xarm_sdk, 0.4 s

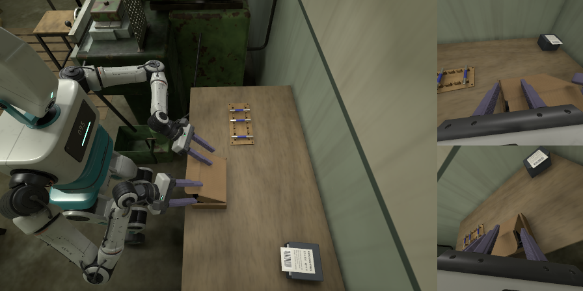R 520 -169 169, 73 23 -64, -34 -70 -63, 60. L 574 -1 138, 72 -24 -65, -16 -97 18, 60. Base. Camera 599 -436 965, 1 51 -86, 100 -2 0
right.set_servo_cartesian([520.4, -168.6, 169.5, -135.4, -25.6, -49.0])
right.set_gripper_position(396)
left.set_servo_cartesian([573.6, -1.5, 137.9, 164.3, -47.5, 2.5])
left.set_gripper_position(398)
base.move(0.0, 0.0, 0.0)

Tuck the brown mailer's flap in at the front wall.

right.set_servo_cartesian([510.2, -167.8, 202.2, -133.1, -15.4, -56.4])
left.set_servo_cartesian([586.4, -7.6, 139.8, 180.4, -48.0, -21.5])
left.set_gripper_position(397)
base.move(-0.1, -0.1, 0.0)
